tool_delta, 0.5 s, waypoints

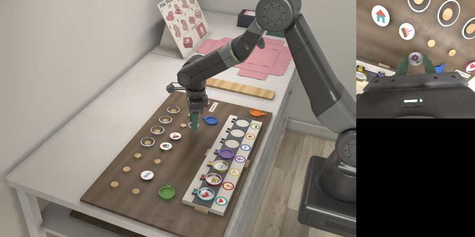R 72 820 1172, 0 100 0, -10 0 100, 39. Base. Camera 886, 1 56 83, 100 -2 0

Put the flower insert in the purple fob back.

R437399501500499550495 B500500500
